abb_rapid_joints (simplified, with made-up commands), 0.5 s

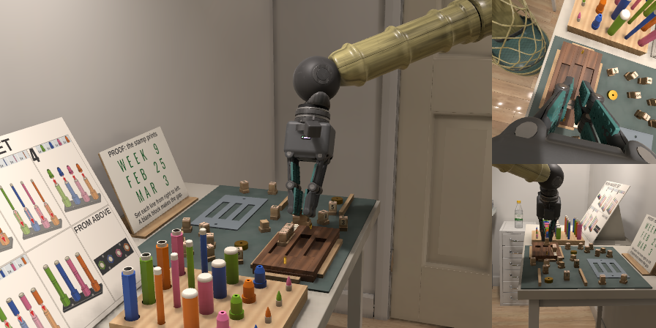R joints 104 25 70 106 -58 -59 -62, 618 106 868, -27 33 -90, 77 64 0, 14. Torso joints 560. Camera -220 688 1236, 84 -47 -27, -49 -87 -3
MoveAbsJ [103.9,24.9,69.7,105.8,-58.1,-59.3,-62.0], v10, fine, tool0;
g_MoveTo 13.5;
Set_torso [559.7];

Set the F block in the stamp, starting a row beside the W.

MoveAbsJ [103.6,24.8,69.5,105.6,-58.3,-59.2,-62.2], v10, fine, tool0;
g_MoveTo 11.7;
